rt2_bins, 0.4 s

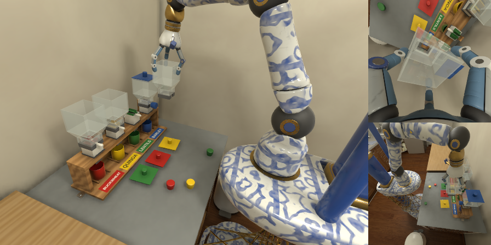R 547 -166 397, 14 -1 -99, 99 -1 14, 95, tips 0 -54 147, 50 27 146, -49 26 146. Base. Camera 209 567 609, 27 -82 -51, -93 -35 7

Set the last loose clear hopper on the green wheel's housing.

0 185 171 149 128 128 128 111 128 128 128 128 128 128 128 128 128 128 128 128
